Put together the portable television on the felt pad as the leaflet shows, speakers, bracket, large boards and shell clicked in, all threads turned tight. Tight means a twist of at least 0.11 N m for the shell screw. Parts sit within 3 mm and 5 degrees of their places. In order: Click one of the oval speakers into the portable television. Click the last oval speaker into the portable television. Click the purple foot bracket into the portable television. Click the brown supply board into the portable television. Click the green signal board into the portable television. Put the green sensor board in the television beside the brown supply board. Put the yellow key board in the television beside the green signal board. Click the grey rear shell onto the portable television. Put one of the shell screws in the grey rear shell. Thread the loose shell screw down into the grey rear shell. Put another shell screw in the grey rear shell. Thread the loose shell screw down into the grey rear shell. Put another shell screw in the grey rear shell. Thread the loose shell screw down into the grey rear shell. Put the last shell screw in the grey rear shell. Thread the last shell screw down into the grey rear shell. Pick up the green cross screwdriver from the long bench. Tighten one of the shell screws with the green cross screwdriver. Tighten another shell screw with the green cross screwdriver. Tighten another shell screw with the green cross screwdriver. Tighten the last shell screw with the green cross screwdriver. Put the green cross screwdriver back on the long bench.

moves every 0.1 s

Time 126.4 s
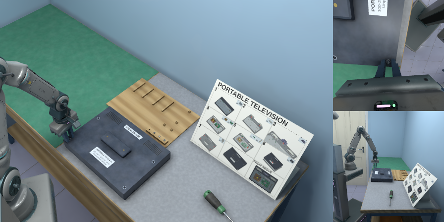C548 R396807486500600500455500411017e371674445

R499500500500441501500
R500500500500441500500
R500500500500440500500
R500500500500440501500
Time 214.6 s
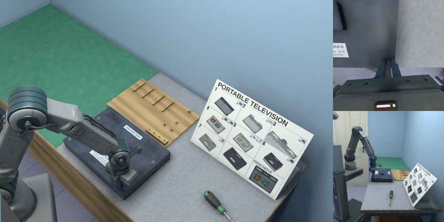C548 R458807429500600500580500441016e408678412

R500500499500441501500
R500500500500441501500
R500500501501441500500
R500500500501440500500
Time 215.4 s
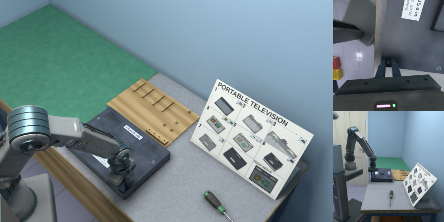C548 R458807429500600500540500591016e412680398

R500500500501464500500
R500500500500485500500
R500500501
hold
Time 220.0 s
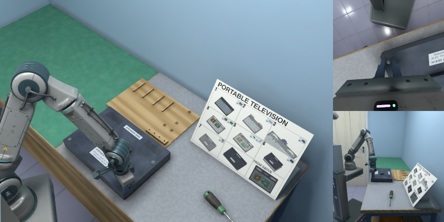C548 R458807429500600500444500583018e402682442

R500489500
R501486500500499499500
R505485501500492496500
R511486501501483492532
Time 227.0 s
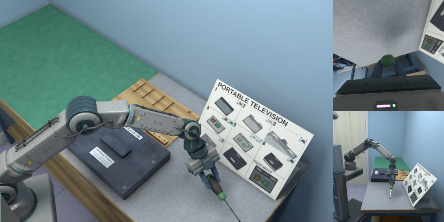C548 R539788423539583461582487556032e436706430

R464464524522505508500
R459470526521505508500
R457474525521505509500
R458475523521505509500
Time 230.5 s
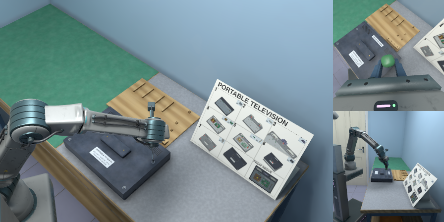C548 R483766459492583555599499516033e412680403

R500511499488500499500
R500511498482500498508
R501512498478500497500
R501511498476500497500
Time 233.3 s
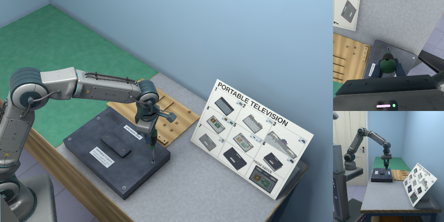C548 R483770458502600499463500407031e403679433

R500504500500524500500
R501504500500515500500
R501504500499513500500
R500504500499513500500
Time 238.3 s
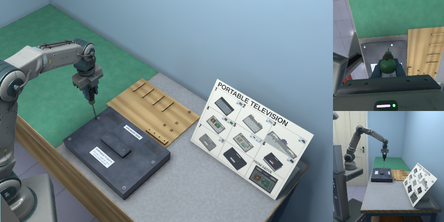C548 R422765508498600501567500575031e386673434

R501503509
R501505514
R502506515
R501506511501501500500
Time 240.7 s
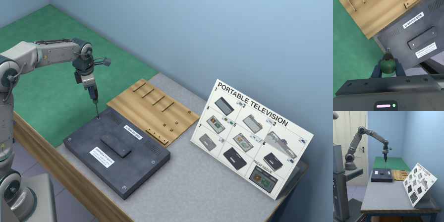C548 R421770514502600501533500406031e379675445

R499505502500524500500
R500505502500515500500
R501505501501513501500
R500505501501510501500
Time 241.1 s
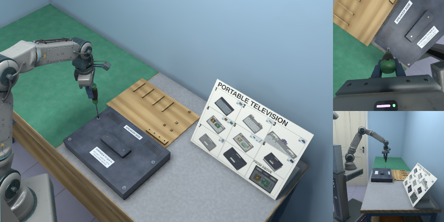C548 R421770515502600500499500400031e378676446

R500505501501507500500
R500505501500505500500
R500505501501505500500
R500505501501505500500
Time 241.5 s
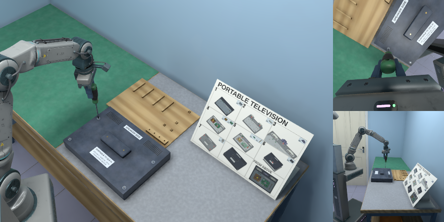C548 R421770515502600499491500400031e378676446

R500505501501505500500
R500505501501505501500
R500505501501505501500
R500505501501505501500
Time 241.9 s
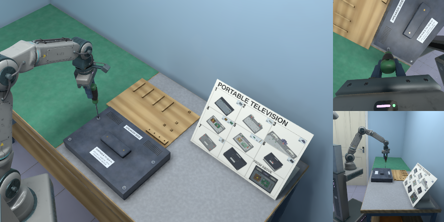C548 R421770515502600500485500401031e378676446

R500505501500505500500
R500505501501505500500
R500505501501505501500
R500505501501506501500
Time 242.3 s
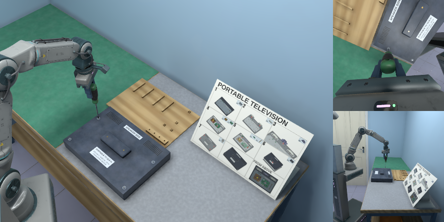C548 R421770515502600499479500402031e377676447

R500505501500505500500
R500505501500505500500
R500500500500500500500
hold
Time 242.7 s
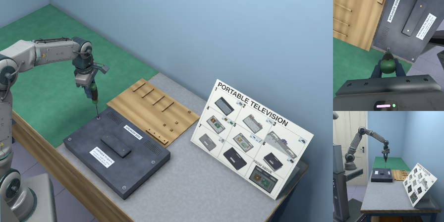C548 R420770515502600499477500403031e377676447

hold
R500500500
hold
hold
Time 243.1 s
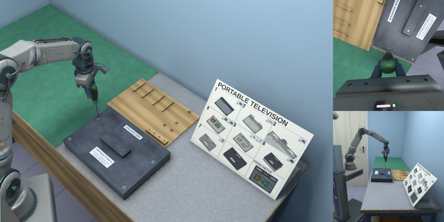C548 R421770515502600499477500403031e377676447

R500500500500498500500
R500499500500496500500
R500497500
R500494500500498500500
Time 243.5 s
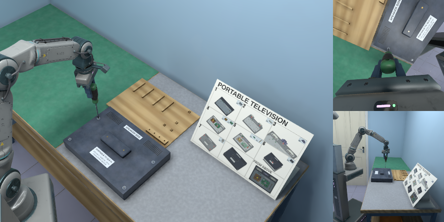C548 R421769515502600499480499402031e377676447

R500493499500497500500
R499492498500494500500
R495491494500483500500
R492490489500471501500
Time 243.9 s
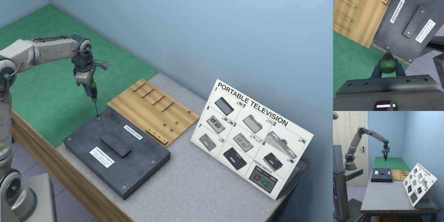C548 R420767515502600499487500401031e377674444

R489490484500459501500
R488491482499451501500
R487493482499446501500
R487495483499445501500
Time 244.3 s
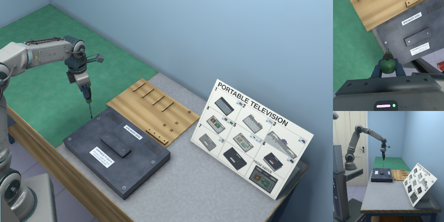C548 R415762508501600500554499416031e375671436

R489497483500445501500
R489499484500445501500
R489499484500446501500
R489499485500446501500
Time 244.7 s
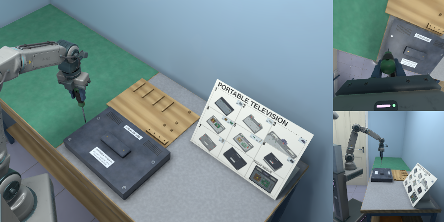C548 R410762501500600500598500478031e373669429

R488500483501445501500
R487503482501445501500
R485506480501448500500
R484507480501452500500
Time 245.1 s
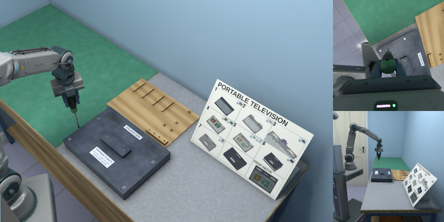C548 R405763494498600501586501551031e370667422

R487506484501463500500
R492504489501475500500
R496503495500487500500
hold
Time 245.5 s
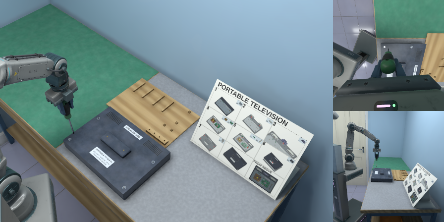C548 R401765488498600501559500581031e367666417

hold
hold
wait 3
R497500498
R493502495
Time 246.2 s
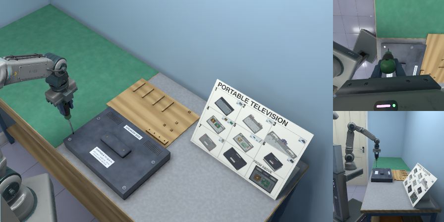C548 R401765488498600501559500581031e367666417

R489504493
R488505493
R491506495
R496506497
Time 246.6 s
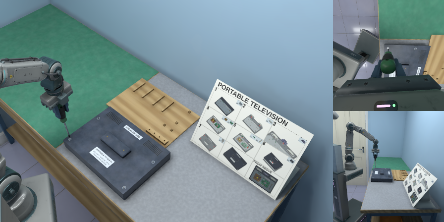C548 R397767486498600501559500581031e365666415

R499506499
R500506500
R500506500
R500505500
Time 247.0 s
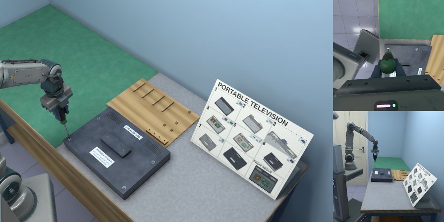C548 R396769485498600501559500581031e366666416

hold
hold
R499505499500521500500
R498505499500542500500
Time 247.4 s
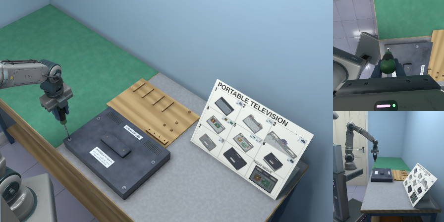C548 R396769485499600502573500569032e366666416

R498505499500552500500
R498504499500553501500
R498504500500554501500
R497504500500554501500
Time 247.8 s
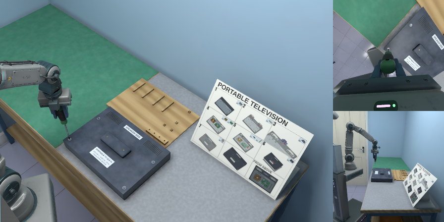C548 R395770485500600502600500501031e365666414

R497504501500554501500
R498503501500554501500
R498503501500554501500
R498503502500554501500
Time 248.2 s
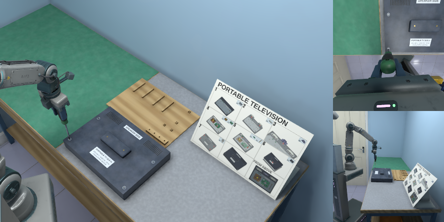C548 R395770485502600502573500432031e365666414

R498503502500554501500
R498503502500551501500
R499503502500538501500
R499503501500524501500
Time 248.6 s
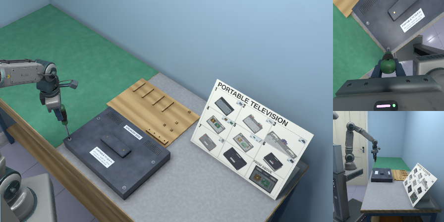C548 R394770486502600500521500402031e365666415

R500503501500516501500
R500503501500513501500
R500503501500513501500
R499503501501513501500
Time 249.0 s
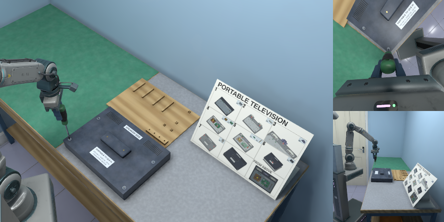C548 R394770486502600500502500400031e365666416

R499503500501510500500
R499503500500507500500
R500500501500500500500
hold
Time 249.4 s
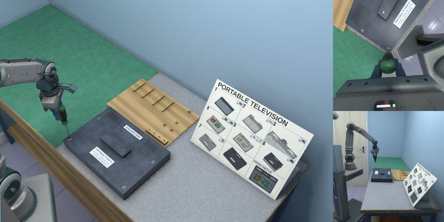C548 R394770486503600500497500400031e365666416

hold
R500500500
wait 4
R500497500
R500495500
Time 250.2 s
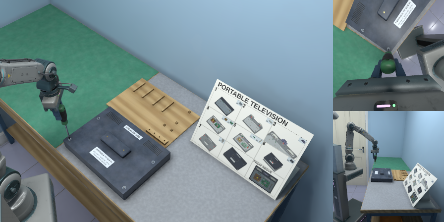C548 R394769486503600500497500400031e365666416

R502492498500498500500
R505491495500496500500
R514488486500489500500
R525486475500480500500
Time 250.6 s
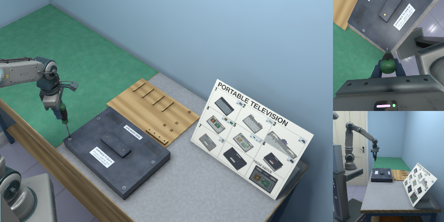C548 R397766484503600500505500400031e364665412

R537488463500470501500
R545492455499463501500
R549496451499459500500
R550498450500458500500
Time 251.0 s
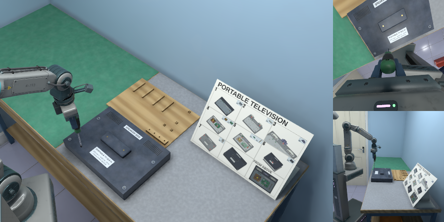C548 R414762467501600501551500414031e362665405

R550499450500458500500
R551500450500458499500
R551501451500459499500
R549501452500460499500
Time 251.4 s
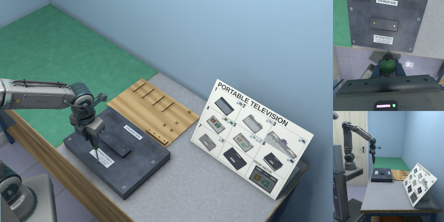C548 R434762447500600502590501456031e365665405

R545504456500465499500
R540507461500471499500
R530508471499480499500
R520506482499487499500
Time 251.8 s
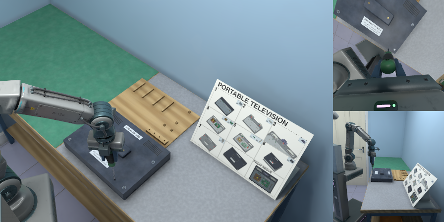C548 R450764431499600503600501496031e374666412

R509504492
R503501497
hold
hold
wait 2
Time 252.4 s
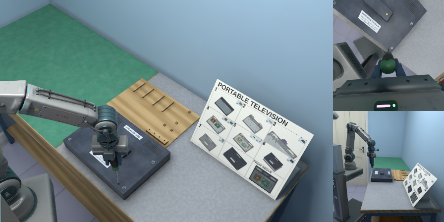C548 R453765428500600502600500501031e376666413

hold
R504501500
R508502499
R511504499501499500500
R512506499
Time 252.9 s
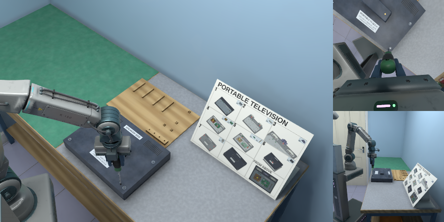C548 R455766428500600502600500501031e378667415

R508506499
R504506500
R500506500
R500506500
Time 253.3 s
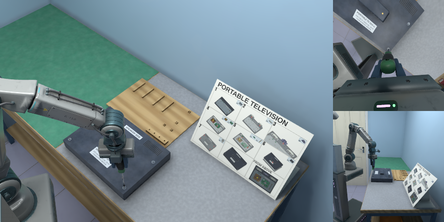C548 R458769428500600503600500502031e381668417

R500505500
R500505501
hold
hold
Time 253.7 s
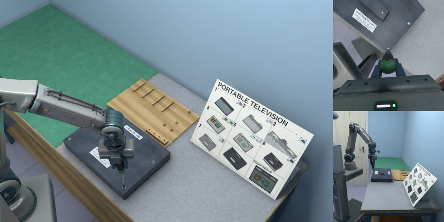C548 R458769428500600503600500502031e381668418

R499505501500521500500
R498505501500542500500
R498504502500552500500
R498504502500553500500
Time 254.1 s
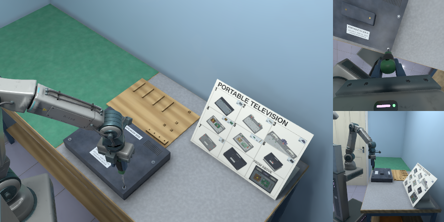C548 R457770428501600502590500457032e380668418

R499504502500553500500
R499504502501553500500
R499504502501554500500
R499504503500554500500
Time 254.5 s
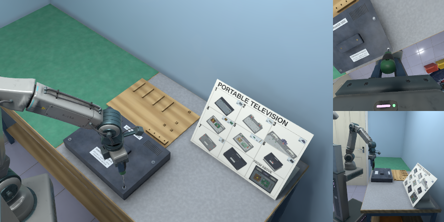C548 R457770429502600501537500407031e379668419

R500504503500553500500
R500504503500553500500
R500503503500553500500
R501503503500551500500e501501505
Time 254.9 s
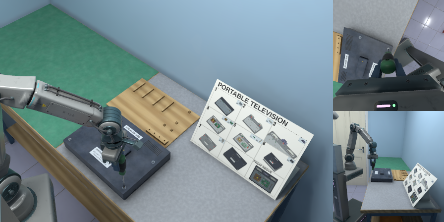C548 R457770430502600499464499407031e379668422

R501503502501538500500
R500503501501523500500
R500503501500515499500
R500503501500514499500
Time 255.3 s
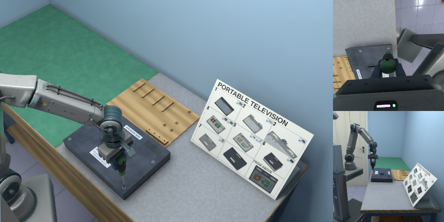C548 R457770430502600498431500428031e379668423

R501503501501513500500
R501503501501513500500
R501503501500510500500
R500503501500507500500
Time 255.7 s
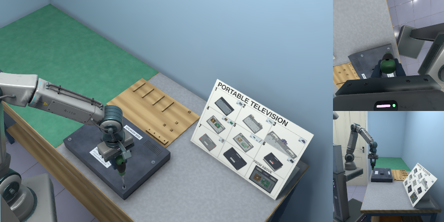C548 R457770430501600498420499440031e379669424

R500503501501505500500
R500503501501505500500
R500503501501505500500
R500503501500505500500
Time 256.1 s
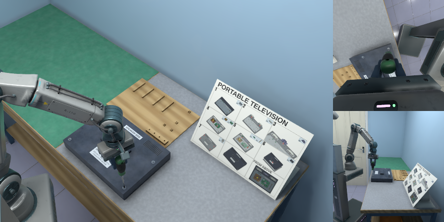C548 R457770430501600498416500445031e380669424

R500503501500505500500
R500503501501505500500
R500503500501505500500
R500503501501505500500
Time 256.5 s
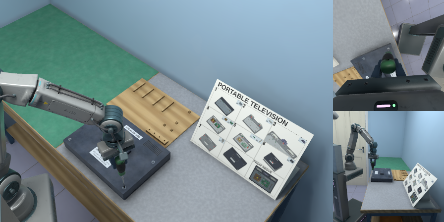C548 R457770430501600498413500450031e380669424

R500503501500505500500
R500503501500505500500
R501503501501508500500
R500500500500500500500
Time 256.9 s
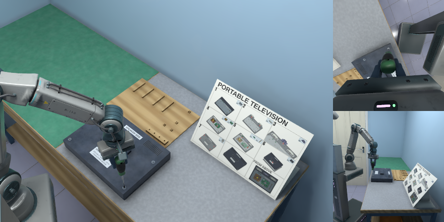C548 R457770430501600497411500455032e380669425

hold
hold
hold
hold
hold
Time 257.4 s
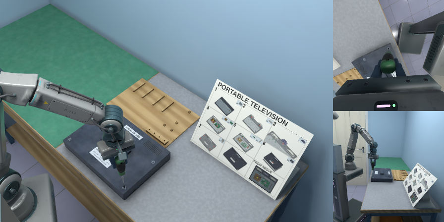C548 R457770430501600498411500454031e379669425

R500499500
R500497500
R501494500
R502493499499498500500
